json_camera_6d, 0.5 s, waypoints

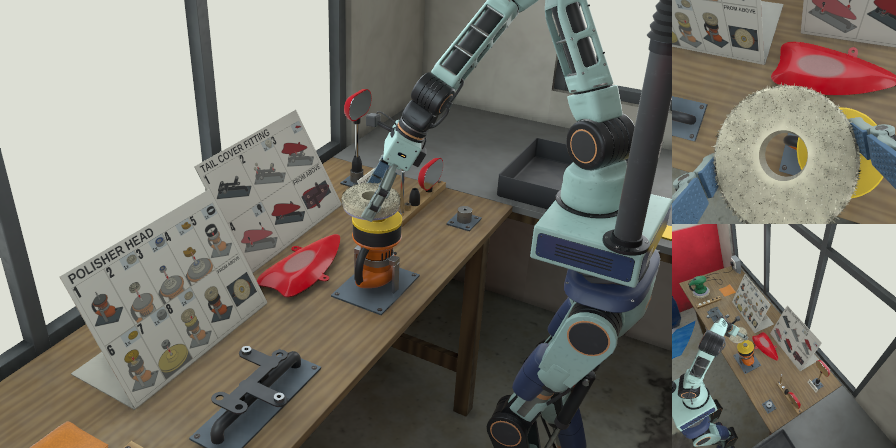R 74 -50 1696, -43 75 50, 9 -51 85, 123. Base. Camera 1093, -1 -86 -51
{"arm": {"position": [0.074, -0.050, 1.696], "rotation": [-0.897, -0.416, -0.150, 0.094, -0.511, 0.854], "gripper": 0.123}, "base": [0.000, 0.000, 0.000]}

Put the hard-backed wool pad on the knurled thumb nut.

{"arm": {"position": [0.092, -0.063, 1.760], "rotation": [-0.874, -0.484, -0.030, 0.250, -0.503, 0.828], "gripper": 0.114}, "base": [0.000, 0.000, 0.000]}
